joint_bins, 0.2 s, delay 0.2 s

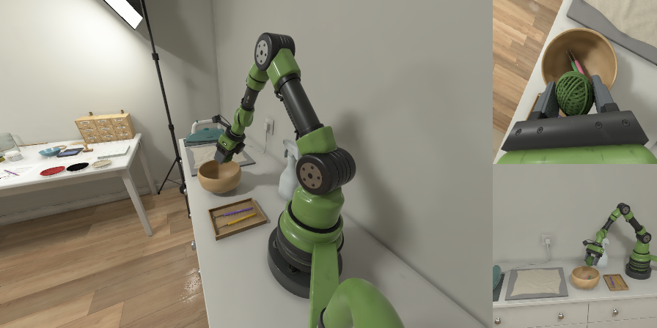R joints 37 36 111 62 18 84, 328 -195 159, 49 -6 -87, -13 -99 0, 54. Camera 35 296 433, 33 -81 -48, -92 -38 0

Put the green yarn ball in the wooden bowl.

127 150 118 166 122 92 142
